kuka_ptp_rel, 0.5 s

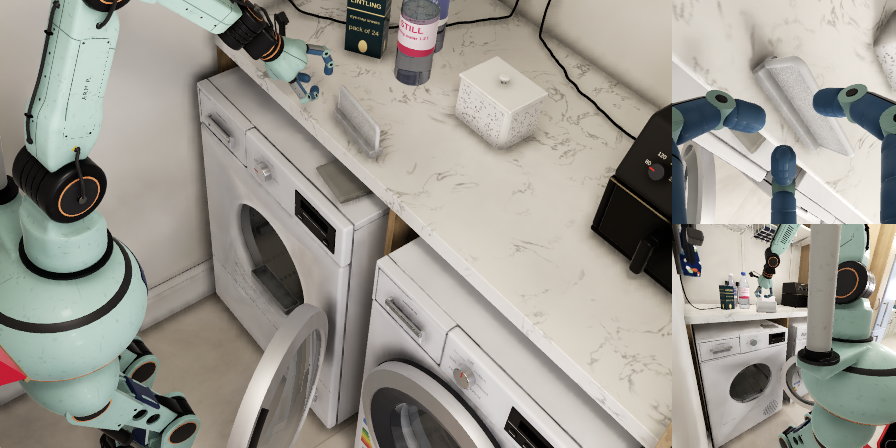R joints -8 8 121 -70 12 142, 543 25 1080, 65 -10 -75, 23 -92 33, 34, tips 0 -22 132, 27 15 145, -20 11 133. Torso joints 291. Camera -324 -1102 2201, 43 52 -74, 80 -60 4

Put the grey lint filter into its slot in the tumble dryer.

PTP_REL {A1 4.26, A2 0.71, A3 -0.96, A4 5.98, A5 -3.30, A6 -9.16}
GRIP(35.8)
SET_index({index_x 1.1, index_y 0.6, index_z 0.7})
